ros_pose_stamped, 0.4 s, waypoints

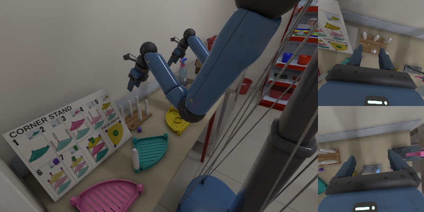R 582 -347 1125, 50 3 -86, 5 -100 0, 94. L 578 70 1109, 48 2 -88, 3 -100 -1, 48. Base. Camera 55 606 1460, 47 -70 -54, -83 -56 0
right_pose: {position: {x: 0.5818, y: -0.3470, z: 1.1249}, orientation: {x: -0.965, y: -0.024, z: -0.260, w: 0.007}}
right_gripper: {position: 0.0940}
left_pose: {position: {x: 0.5778, y: 0.0699, z: 1.1089}, orientation: {x: -0.968, y: -0.013, z: -0.250, w: 0.006}}
left_gripper: {position: 0.0484}
base: {forward: 0.0000, left: 0.0000, turn_left: 0.000}

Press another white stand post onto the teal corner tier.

right_pose: {position: {x: 0.5817, y: -0.3468, z: 1.1250}, orientation: {x: -0.965, y: -0.025, z: -0.260, w: 0.007}}
left_pose: {position: {x: 0.5902, y: 0.0372, z: 0.9996}, orientation: {x: -0.968, y: 0.012, z: -0.251, w: -0.003}}
base: {forward: 0.0001, left: 0.0001, turn_left: 0.000}
